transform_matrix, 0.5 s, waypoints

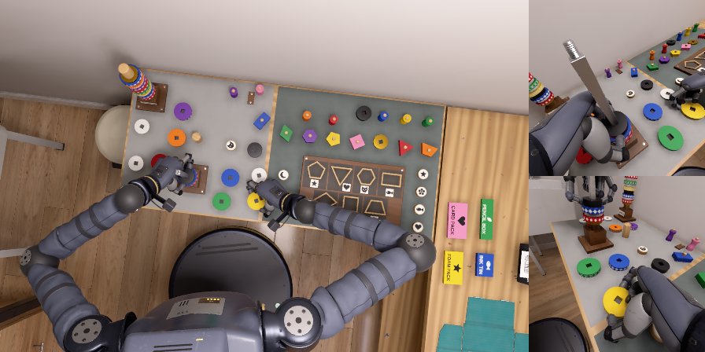R 358 -149 1, -23 44 -87, 89 46 0, 32, tips 16 14 110, 15 79 110, 6 44 66, -9 40 59, -21 40 53. L 445 35 111, -17 -34 -92, -90 43 1, 26, tips 16 -19 107, 16 -75 107, 6 -45 62, -10 -42 56, -22 -42 51. Base. Camera 333 -174 1458, 7 -1 -100, -9 -100 0
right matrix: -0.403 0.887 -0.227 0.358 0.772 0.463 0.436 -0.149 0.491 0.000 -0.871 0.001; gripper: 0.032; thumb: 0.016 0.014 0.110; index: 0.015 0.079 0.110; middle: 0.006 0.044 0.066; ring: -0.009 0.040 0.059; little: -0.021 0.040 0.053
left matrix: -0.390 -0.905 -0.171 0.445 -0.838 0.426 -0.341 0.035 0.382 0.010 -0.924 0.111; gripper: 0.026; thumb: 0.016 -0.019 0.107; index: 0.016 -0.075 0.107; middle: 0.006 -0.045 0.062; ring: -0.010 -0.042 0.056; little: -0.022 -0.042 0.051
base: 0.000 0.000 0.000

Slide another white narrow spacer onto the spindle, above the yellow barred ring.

right matrix: -0.396 0.891 -0.223 0.383 0.776 0.454 0.438 -0.130 0.491 0.000 -0.871 0.060; gripper: 0.018; thumb: 0.016 0.024 0.108; index: 0.016 0.070 0.108; middle: 0.006 0.045 0.062; ring: -0.010 0.041 0.058; little: -0.021 0.041 0.051
left matrix: -0.328 -0.934 -0.138 0.457 -0.862 0.356 -0.362 0.052 0.387 0.000 -0.922 0.112; gripper: 0.031; thumb: 0.015 -0.015 0.109; index: 0.015 -0.079 0.110; ring: -0.010 -0.041 0.056; little: -0.021 -0.042 0.051
